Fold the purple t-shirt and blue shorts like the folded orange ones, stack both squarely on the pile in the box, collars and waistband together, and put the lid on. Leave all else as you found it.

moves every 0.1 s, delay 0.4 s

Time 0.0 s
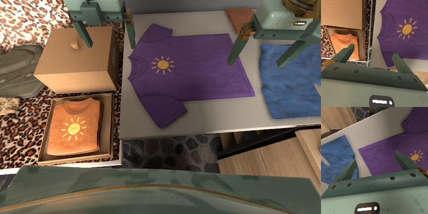C563 R555570316500600500400500505110e617517279 L462574335500600500600500496110e398526304 E502564

hold
E490497
E465489
E431478
E400468
E381462
E380461
E398467
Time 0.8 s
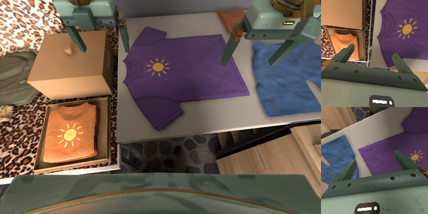C561 R545571321500600500400500493110e611517292 L450574329500600500600500508110e390526291 E496561

E431478
hold
hold
hold
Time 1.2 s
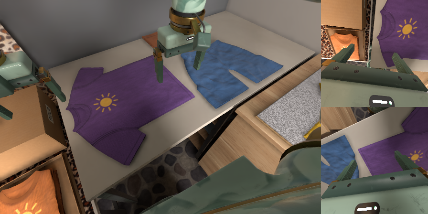C552 R499573332500600500416500446110e571520337 L412576294500600500584500555110e377529232 E467552

hold
hold
hold
hold
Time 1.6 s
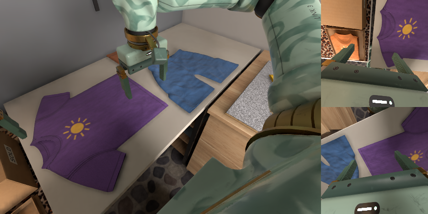C549 R486574331500600500423500436110e557520345 L405577282500600500576500565110e378529216 E460550

E512502
E539507
E572513
E597518
E604519
E589517
E557511
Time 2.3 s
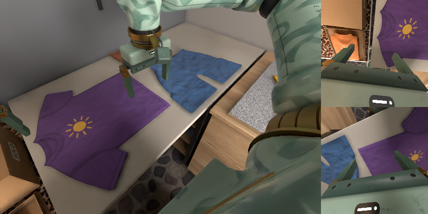C550 R495574332500600500418500443110e566520340 L409577290500600500581500558110e377529226 E465551

hold
hold
hold
hold
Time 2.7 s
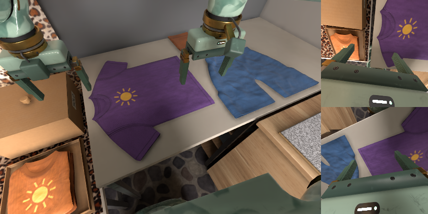C555 R534572325500600500402500480110e603519304 L439576321500600500598500521110e384528276 E488555

hold
hold
R501503502500504500497 L502502499500504500497
R502506504500509500493 L503505499500509500493
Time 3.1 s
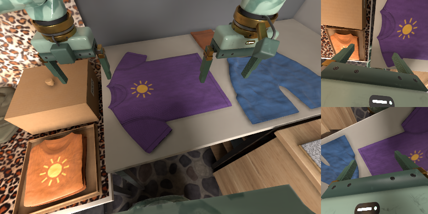C555 R540572323500600500401500486110e607519298 L444575325500600500599500515110e387528283 E492556

R503508505500511500500 L504508499500511500500
R504509506500512500495 L504508498500512500495
R504509507500513500500 L505509498500513500500
R504509507500514500494 L505509498500514500494
R504511508500514500500 L506510498500515500500
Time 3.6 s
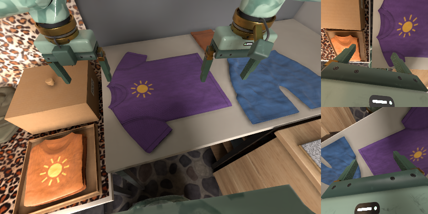C555 R540575325500600500400500497103e607520298 L446578325500600500600500504103e387530283 E492556

R504511508501515500495 L506510498500516500495
R505512508501516500500 L506511498500516500500
R505512509500517500494 L506512497500517500494
R505513509500517500500 L506511498500517500500
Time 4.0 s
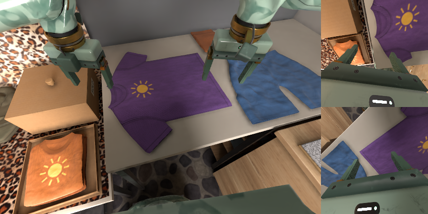C555 R542579328500600499401501517092e608523299 L448582324500600500599500484092e388534285 E492556

R505513509500518500493 L506512498500518500493
R505513509500518501500 L507512498500518500500e504518502
R505513510501518500494 L507512497500518500494
R505513510501518500500 L506512498500518500500
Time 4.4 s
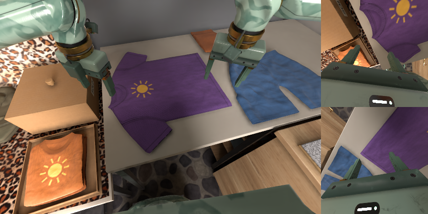C555 R544585332500600499409501541081e608527299 L450587323500600500591500459081e390539286 E492556

R505513509500517500495 L506512498501518500495
R505513509500517500500 L507512498500517500500
R505512509500517500494 L506511498500517500494
R504512509501516500500 L506511498500517500500
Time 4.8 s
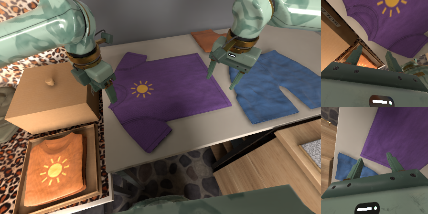C555 R546591336500600500424500564068e608531299 L453592323500600500577500436068e392546287 E492556

R504512508501516500495 L506511497500516499495
R504511507500515500500 L506510498500515499500
R504510507500514500496 L505509498500514500496
R504509507500513500500 L504509498500513500500
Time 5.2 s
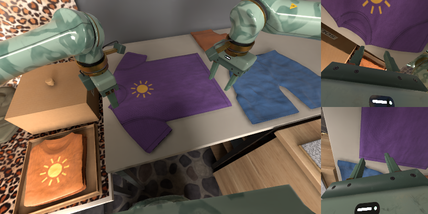C555 R549597340500600500442500582057e608534300 L456597322500600500558500418057e394552287 E492556

R504509506500512500497 L504508499500512500497
R503508506501511500500 L504507498500511500500
R502507505501510500500 L504506498500510500500e504511499
R502503503500506500500 L502504499501506500500
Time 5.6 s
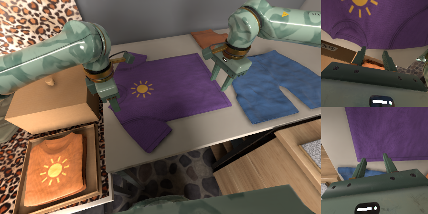C555 R550601343500600500461501592048e607537301 L458602321500600500539500408048e396556287 E492556

hold
L500499499500500500500
hold
hold
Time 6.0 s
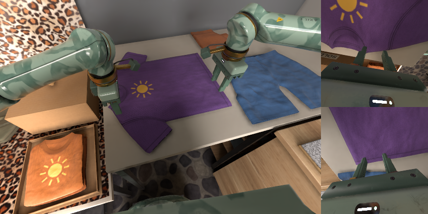C555 R552604346500600500474500597045e607539301 L459604321500600500526500403045e397560287 E492556

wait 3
R500499499
hold
hold
R501504499 L500503499
R501508500 L500508499
R502511500501500501500 L500511499
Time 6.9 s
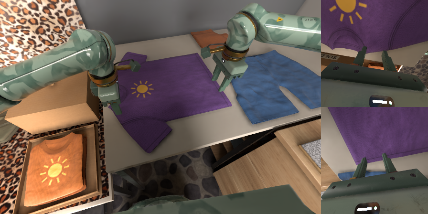C555 R552604346500600500474500597045e607539301 L459604321500600500526500403045e397560287 E492556

R502512500 L499511500
R502511500 L500511499
R502509500 L500510499
R501505500
L500501500
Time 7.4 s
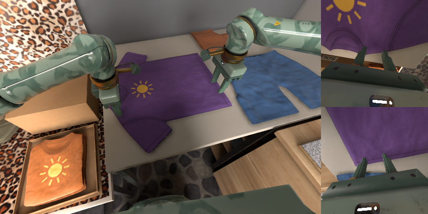C555 R552608346500600501474499597045e608541300 L459608321500600500526500403045e398563286 E492556

hold
hold
hold
R500501499 L500501499
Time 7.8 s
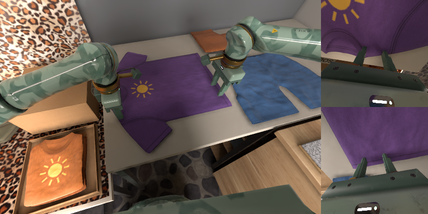C555 R553611346500600501474499597045e608542300 L459611321500600500526500403045e398565285 E492556

R500502499 L500502499
R500502500 L500502500
R500502500 L500502500
R500502500 L500502499
R500502499 L500503499
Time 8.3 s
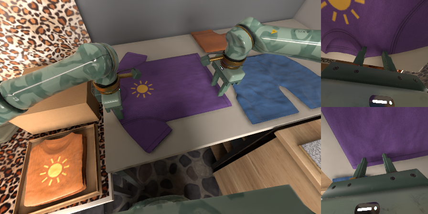C555 R553612346500600501474499597045e608542300 L459612321500600500526500403045e398566285 E492556

R500503499 L500503500
hold
R500501500
hold
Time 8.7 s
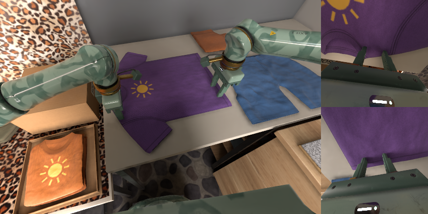C555 R553613346500600501474499597045e608543300 L459613321500600500526500403045e398566285 E492556

R500501500
hold
hold
hold
R500502500
hold
R500502500500500500495 L500503499500500500495
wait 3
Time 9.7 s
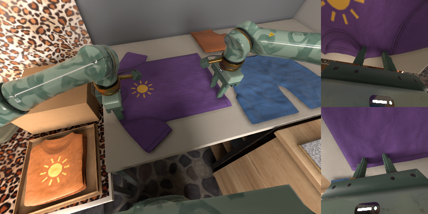C555 R553614346500600501474499597045e607543301 L459613321500600500526500403045e398566285 E492556

R500503500500500500494 L500502500499499500494
hold
R500502500500500500495 L500503500499500500495
hold
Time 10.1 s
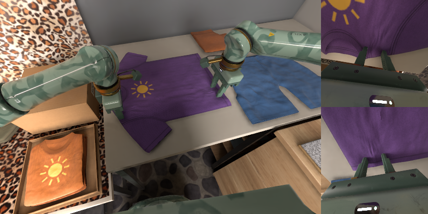C555 R553614346500600500474500597040e607543301 L459613321500600501526501403040e398567285 E492556

R500502500500500500495 L500503499500500501495
hold
R500502500500500500495 L500502499499500500495
hold
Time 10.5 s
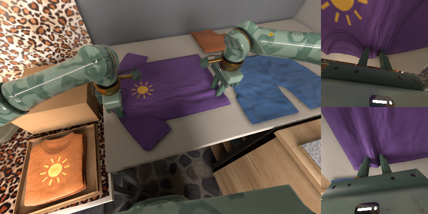C555 R553614346500600500474500597030e607543301 L459613321500600500526500403030e398566286 E492556

R500503500500500500494 L500503500500500500494
L500503499500500500500
R501502500500500500495 L500502499499500500496
hold
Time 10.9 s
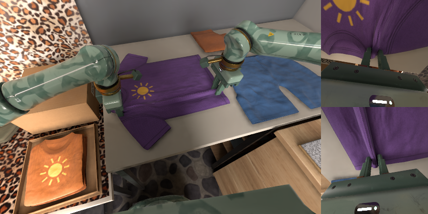C555 R553614346500600500474500597020e607543301 L459613321500600500526500403020e398566286 E492556

L500503500500500500497
hold
R500503500500500500497 L499503500500500500497
hold
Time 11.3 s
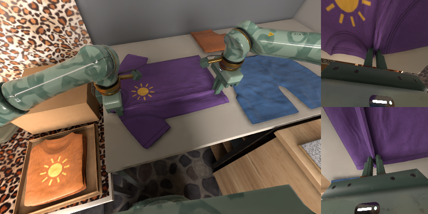C555 R553614346500600500474500597011e607543301 L459613321500600500526500403011e398566286 E492556

L500502500
hold
L500503500
R501502499
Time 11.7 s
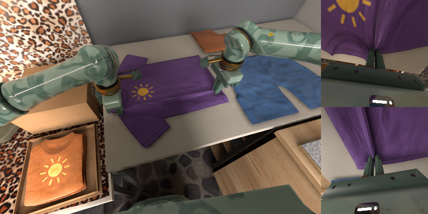C555 R553614346500600500474499597006e607543301 L459613321500600501526501403004e398566285 E492556

hold
hold
R500503500
hold
L500502500
hold
L500503500
R500502500
hold
hold
hold
R500503500
L500502500
hold
L500503500
R501502500
hold
R500503500
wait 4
R500502500 L500502500
hold
hold
L500503500
R500503500
hold
hold
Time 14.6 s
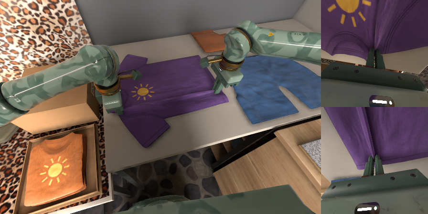C555 R553614346500600500474500597006e607543301 L459613321500600501526501403004e398566286 E492556

hold
hold
hold
R500502500 L500502500
hold
hold
L500503499
hold
R500503500
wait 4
R501502500
hold
hold
R500503500
L499502500
hold
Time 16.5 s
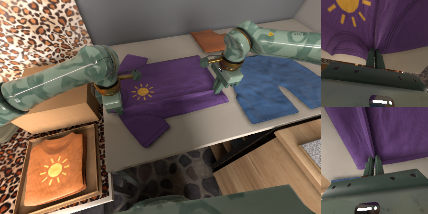C555 R553614346500600500474500597006e607543301 L459613321500600501526501403004e398566286 E492556

L500503500
hold
R500502500
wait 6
R500502500500500500497
hold
hold
hold
R501502499500500500497
hold
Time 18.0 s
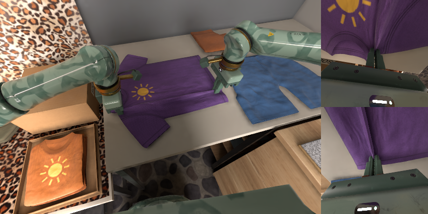C555 R553614346500600500474500597004e607543301 L459613321500600501526501403004e398566286 E492556

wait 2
R500497501 L499498501
R500492502 L499492502
R499487503 L499487503
R499485502 L499485502
R499484503 L499484503
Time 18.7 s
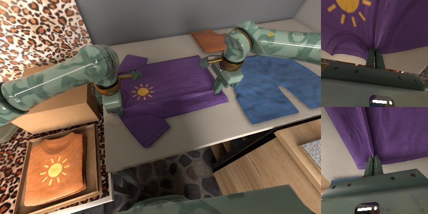C555 R553614346500600501474499597003e607543301 L459613321500600500526500403004e398566286 E492556

R499483504 L499484504499500500500
R499482505 L499483505
R499481506 L499482506
R499481506 L498481506
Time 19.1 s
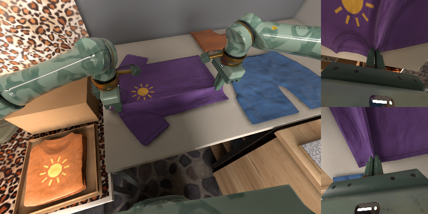C555 R553608347500600500474499597003e607540301 L459607322500600500526500403004e398561287 E492556

R498481507 L498481507
R498481507499500500500 L498480507
R498480508 L498480508
R498480509 L498480509
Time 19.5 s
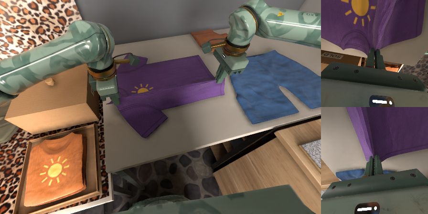C555 R552601350500600500474499597003e606537302 L458600325500600500526500403004e398555289 E492556

R497480509 L498480510e504489504
R497480510 L497480511
R497480512 L496480511
R496481512 L496481512
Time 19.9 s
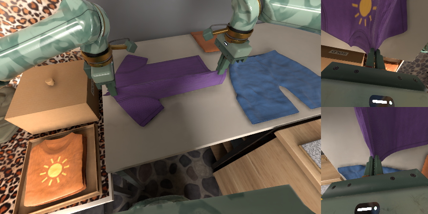C555 R551592353500600499474500597003e603533304 L457592328500600500526500403004e399548291 E492556

R496483512 L497483512
R497484513 L497484513
R497485513 L497485513
R496486513 L496487513
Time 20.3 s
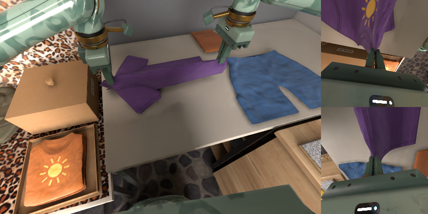C555 R550584358500600499474501597003e599528306 L456583333500600499526499403004e400543292 E492556

R496488514 L496488513
R496489514501500500500 L496489514
R496490514 L496490514
R496492513 L497492513
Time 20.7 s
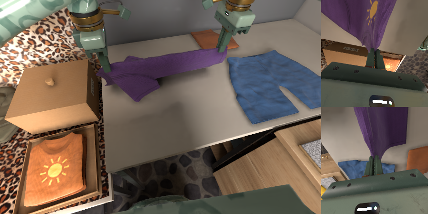C555 R548577364500600499474501597003e593524309 L455577339500600499526499403004e403538294 E492556

R496493512 L497493512
R497493512 L497494511
R497494510 L497494510
R498496505 L498496506
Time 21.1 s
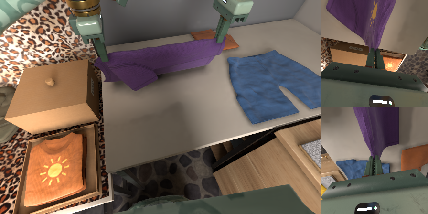C555 R547573370500600500474500597003e587522311 L453572345500600499526499403004e406536295 E492556

hold
hold
hold
R500500500
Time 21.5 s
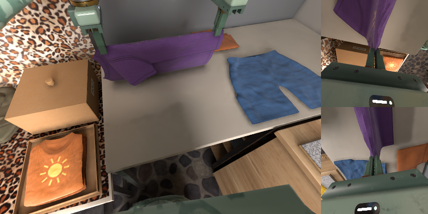C555 R545570375500600500474500597003e582521313 L452570350500600499526499403004e409534296 E492556

hold
hold
hold
hold
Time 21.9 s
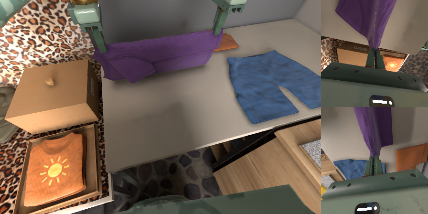C555 R545570375500600500474500597003e582521313 L452570350500600499526500403004e409534297 E492556

hold
hold
hold
hold
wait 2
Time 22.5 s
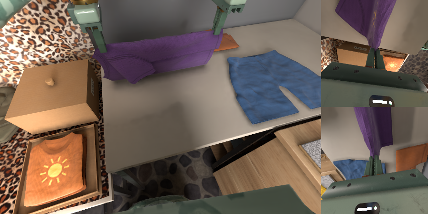C555 R545570375500600500474500597003e582521313 L452570350500600499526499403004e409534296 E492556

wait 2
R501501496502500501500 L501501496502500500500
R502504493503500501500 L502503492504500501500
R503505491504500501500 L502505490505500501500e489509496
R503505490505500501500 L502506490504500501500e491511496
R503506490506500501500 L502506491505500501500
R503506490506500502500 L502506490506500502500
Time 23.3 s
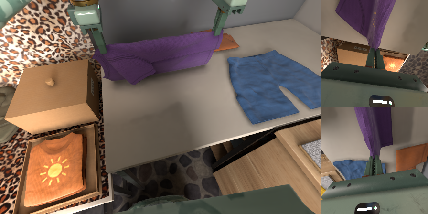C555 R546571374499600502474497597003e585522312 L452571349499600503526503403004e407535296 E492556

R502507489506500502500 L502507488506500502500
R502507489506500502500 L503507488505500501500
R503509489505500502500 L503508489505500501500
R504509489505500501500 L503509489505500501500
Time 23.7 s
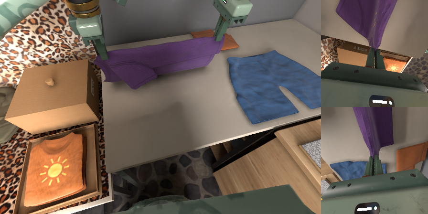C555 R547574370497599511475489596003e594525308 L453573345497599511526511404004e403540294 E492556

R504510488505500501500 L503510488505500501500
R503510488505500502500 L502511488505500502500
R503511488505500502500 L502511488505500502500
R503512488505500501500 L503512488505500501500
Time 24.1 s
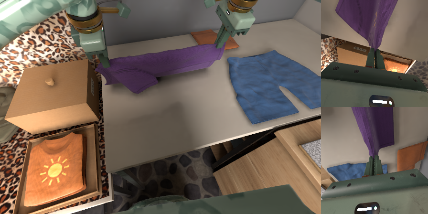C555 R548578366495598519475481595003e602528304 L454577340495598519526519405004e399543292 E492556

R503512488506500501500 L503513487505500501500
R503512487506500501500 L503513487505500502500
R504512487505500502500 L503513487506500502500
R504513487505500502500 L504512487506500502500
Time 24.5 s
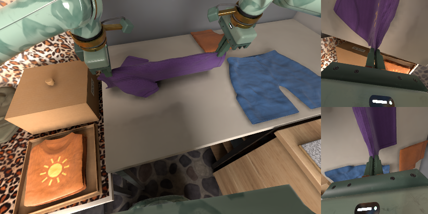C555 R549583361493596526475473593003e608532300 L455582335493596526525527407004e397546290 E492556

R504512487506500502500 L504512487506500502500e500512498
R504512487506500501500 L503512487506500502500
R504513487506500501500 L503512487506500501500
R504513487506500501500 L503513486506500502500
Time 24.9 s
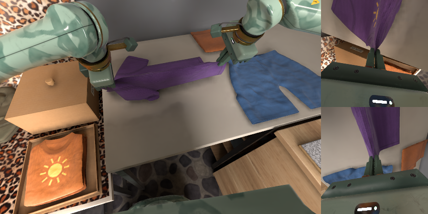C555 R550589355490594534476465590003e614536294 L457588330491593535525536410004e395550289 E492556

R504512487506500502500 L503513486506500502500
R504511487506500502500 L503512487506500502500
R504511486506500502500 L503511487505500502500
R504511486506500501500 L503511486505500502500
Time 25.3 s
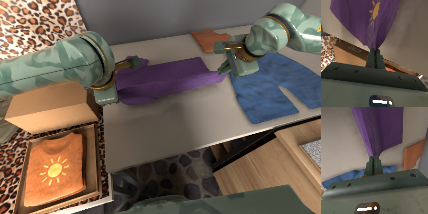C555 R552594349489590542476456587003e619539288 L459593324489590543524544414004e395554288 E492556

R503510486506500501500 L503510486506500501500
R503510486505500502500 L504510486506500501500
R504509487505500502500 L504509486505500502500
R504509487505500501500 L503509487504500502500
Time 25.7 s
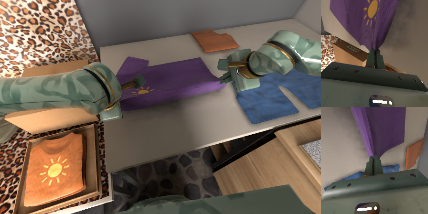C555 R554599344486585550478448582003e624542281 L460598319486585550522552417004e396557287 E492556

R504508487505500501500 L503508487504500501500
R504507487504501501500 L503508486504500501500e508508502
R503504491502500501500e503497493 L503506487505500502500e509505503
L503505488504500502500e510496507
